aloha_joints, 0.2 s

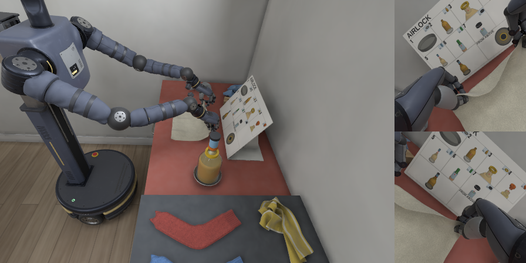R joints 60 5 -54 45 30 -47 29, 760 -40 842, 13 8 -99, 98 17 14, 0, tips 14 39 125, 21 52 126, 4 50 126, -12 47 122, -28 49 109. L joints 51 18 -43 62 28 -52 25, 741 157 843, 14 -7 -99, -98 9 -15, 0, tips 18 -34 126, 20 -47 120, 5 -35 92, -12 -81 122, -27 -83 109. Torso joints 689. Base. Camera 626 -849 1572, 6 72 -69, 100 0 8
[0.892, 0.321, -0.753, 1.087, 0.492, -0.916, 0.444, 0.00, 0.018, -0.034, 0.126, 0.020, -0.047, 0.120, 0.005, -0.035, 0.092, -0.012, -0.081, 0.122, -0.027, -0.083, 0.109, 1.052, 0.084, -0.944, 0.793, 0.522, -0.819, 0.501, 0.00, 0.014, 0.039, 0.125, 0.021, 0.052, 0.126, 0.004, 0.050, 0.126, -0.012, 0.047, 0.122, -0.028, 0.049, 0.109, 0.689, 0.000, 0.000, 0.000]

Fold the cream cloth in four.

[0.915, 0.297, -0.757, 1.019, 0.498, -0.890, 0.419, 0.00, 0.016, -0.039, 0.124, 0.020, -0.043, 0.119, 0.006, -0.033, 0.091, -0.012, -0.080, 0.122, -0.027, -0.083, 0.109, 1.073, 0.049, -0.939, 0.704, 0.538, -0.777, 0.466, 0.00, 0.017, 0.058, 0.119, 0.020, 0.040, 0.122, 0.004, 0.045, 0.123, -0.012, 0.047, 0.122, -0.028, 0.049, 0.109, 0.689, 0.000, 0.000, 0.000]
